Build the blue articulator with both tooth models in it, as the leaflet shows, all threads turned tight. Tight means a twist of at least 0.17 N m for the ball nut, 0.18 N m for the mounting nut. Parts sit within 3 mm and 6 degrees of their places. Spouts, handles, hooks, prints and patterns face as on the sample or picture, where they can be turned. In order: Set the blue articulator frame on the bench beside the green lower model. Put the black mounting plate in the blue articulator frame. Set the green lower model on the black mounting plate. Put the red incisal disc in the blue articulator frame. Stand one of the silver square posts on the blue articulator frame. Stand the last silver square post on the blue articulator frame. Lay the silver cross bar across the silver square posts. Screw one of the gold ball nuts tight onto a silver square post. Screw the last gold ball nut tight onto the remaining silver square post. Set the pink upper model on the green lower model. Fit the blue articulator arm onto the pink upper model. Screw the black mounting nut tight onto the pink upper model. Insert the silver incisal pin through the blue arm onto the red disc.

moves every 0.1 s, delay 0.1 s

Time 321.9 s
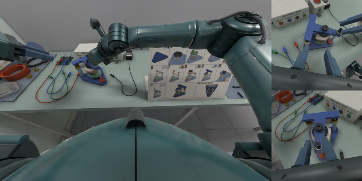C552 R450560344431561540551501586028e562524313 L412551334546570554577499436037e363537238 E500552

R523473487500500499540
R530471483500500500540
R534471481500500500540
R533473481e532483487
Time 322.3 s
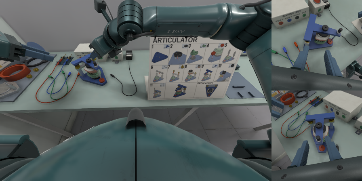C552 R462548337432560541551500586048e574517309 L412551334546570554577499436037e363537238 E500552

R529476483e528483486
R521482487e522489489
R513489492e513496494
R506495496
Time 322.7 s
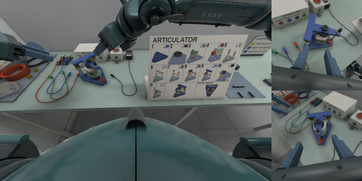C552 R471540332431561541551500586070e583513305 L412551334546570554577499436037e363537238 E500552

R502499499
hold
hold
hold
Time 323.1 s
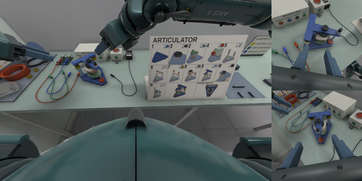C552 R472540331432561540551500586070e584513304 L412551334546570554577499436037e363537238 E500552

R500500500
hold
hold
hold
